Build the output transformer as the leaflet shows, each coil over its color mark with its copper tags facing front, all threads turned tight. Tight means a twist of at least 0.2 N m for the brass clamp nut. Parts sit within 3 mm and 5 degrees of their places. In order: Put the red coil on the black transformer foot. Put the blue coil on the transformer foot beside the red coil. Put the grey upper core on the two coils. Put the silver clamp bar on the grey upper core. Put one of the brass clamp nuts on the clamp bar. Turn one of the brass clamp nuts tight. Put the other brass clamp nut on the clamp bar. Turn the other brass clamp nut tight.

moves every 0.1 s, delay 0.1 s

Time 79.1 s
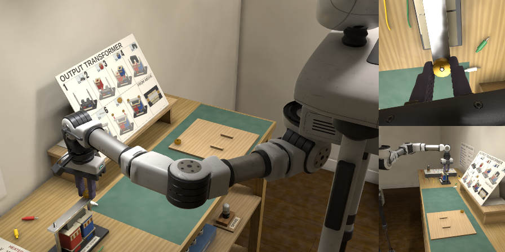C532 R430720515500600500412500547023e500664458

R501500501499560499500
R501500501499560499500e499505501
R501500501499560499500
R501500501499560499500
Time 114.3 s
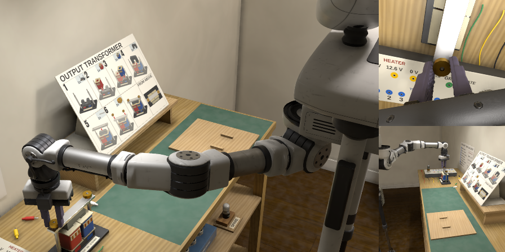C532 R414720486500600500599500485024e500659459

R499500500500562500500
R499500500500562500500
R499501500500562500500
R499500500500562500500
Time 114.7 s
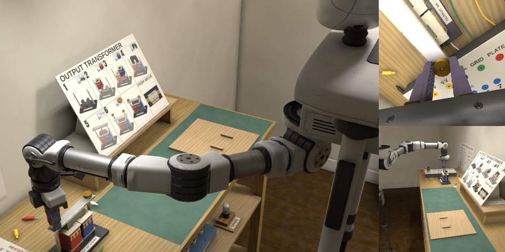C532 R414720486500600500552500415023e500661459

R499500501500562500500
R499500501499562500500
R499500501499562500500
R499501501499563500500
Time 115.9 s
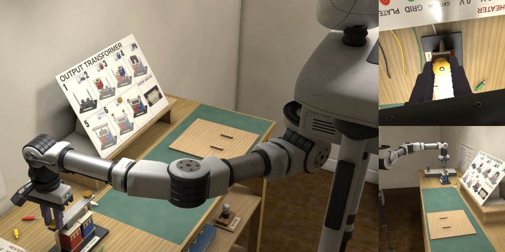C532 R414720485500600500412500548023e500664458

R500501501499563499500
R500501501499562499500
R500500501499558499510
R500500501500538500508
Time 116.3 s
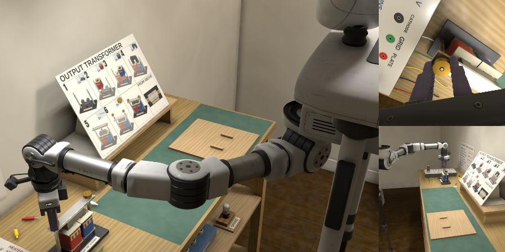C532 R413720486500600500481500598023e500665458

R500500501500516500500
hold
hold
hold
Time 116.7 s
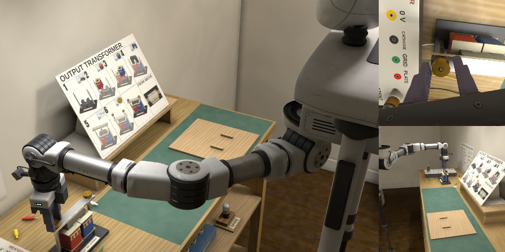C532 R414720486500600500516500599032e500665458

R500500499500496500500
R500500500500476500500
R500500500500455500500
R500500500500443500500
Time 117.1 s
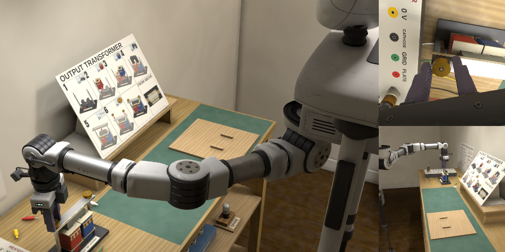C532 R414720486500600500503500600031e500665458

R500500500500441500500
R500500500500441501500
R500500500500441501500
R501500499500441500500
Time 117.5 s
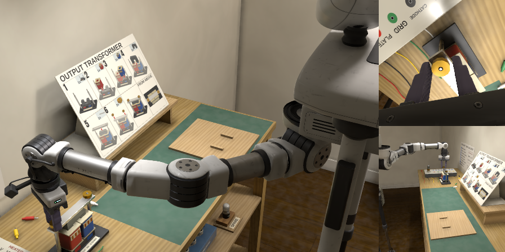C532 R413720486500600500429500571031e500664459

R500500500501441500500
R500500500500440501500
R500500500500440501500
R500500500500441500500
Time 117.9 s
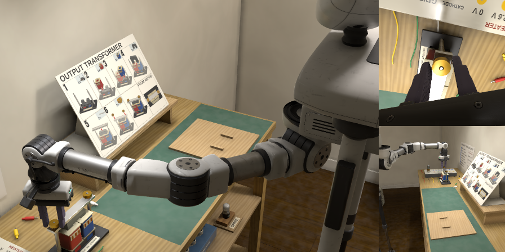C532 R414720486500600500400500495031e500663459

R500500500501441500500
R500500500500441501500e500502499
R500500500500441501500
R500500500500441500500
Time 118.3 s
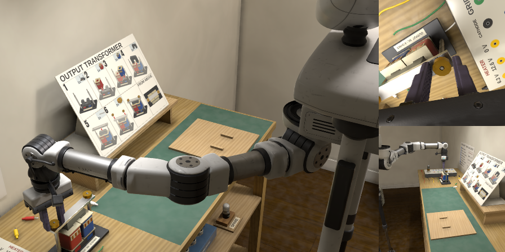C532 R414720486500600500437500423031e500663459

R500500500500440500500
R500500500500440501500
R500500500500441501500
R500500500500441501500
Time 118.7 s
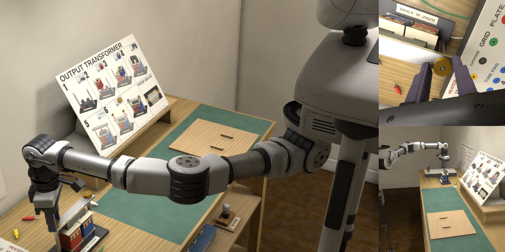C532 R414720486500600500515500401031e500662459

R500500500500441500500
R500500500501441500500
R500500500501441501500
R500500500500440501500
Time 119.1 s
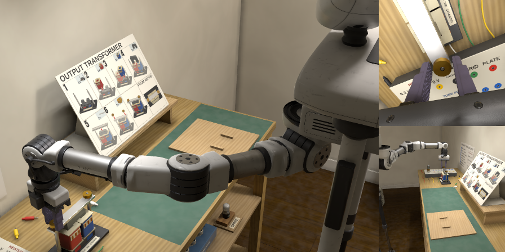C532 R414720486500600500583500445031e500661459

R500500500500440500500
R500500501500441500500
R500500500500445500483
R500499500500464500500
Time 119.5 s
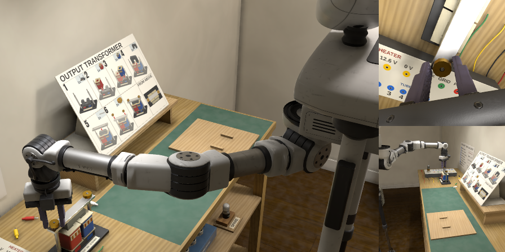C532 R414720486500600500597500525031e500659459

R500500500500485500500
hold
hold
hold
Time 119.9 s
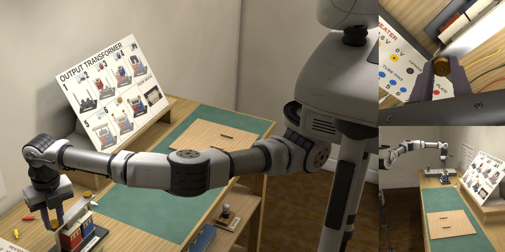C532 R414720486500600500584500555024e500658460

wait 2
R500500500500523500500
R500500500500546500500
R500500500500559499500
R500500500500559499500
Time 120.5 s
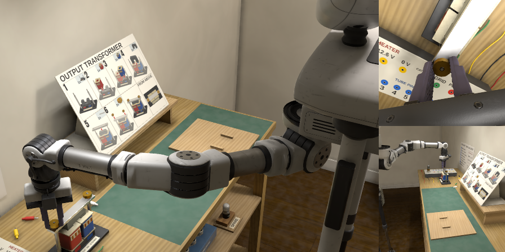C532 R414720486500600500599500517024e500659459

R500500500500559500500
R500500500500559500500
R499500500500560499500
R499501500500560499500
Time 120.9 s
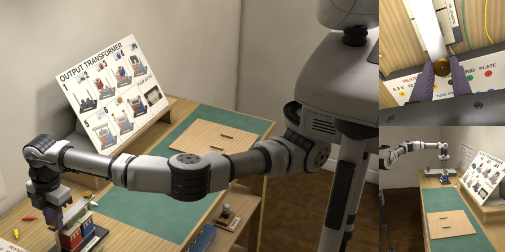C532 R414720486500600500579500438024e500660459

R499500500500559500500
R499500500500559500500
R499500500500559500500
R499500501500560500500
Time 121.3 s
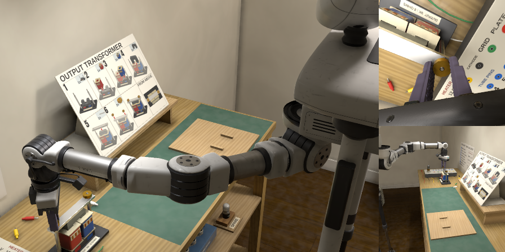C532 R414720486501600500507500400023e500662459

R499501501500560500500
R499501501500559500500
R499501501500559500500
R499500501500559500500
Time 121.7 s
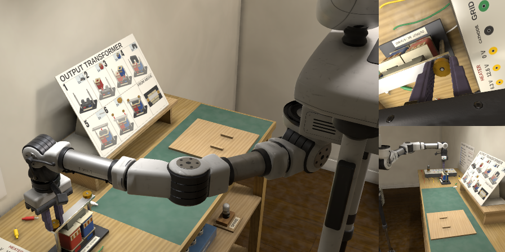C532 R414720485500600500431500428023e500663458

R499500501500560500500
R499501502500560500500
R499501502500560500500
R500501502500559499500
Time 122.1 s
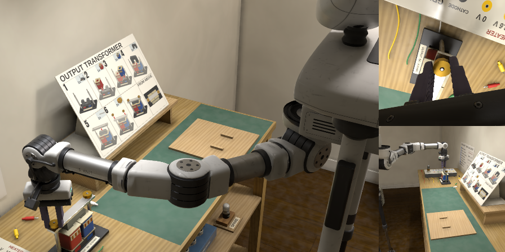C532 R414720485500600500400500504023e500664458

R500501502499559499500
R500500502499559499500
R500501502500560499500
R500501501500560499500
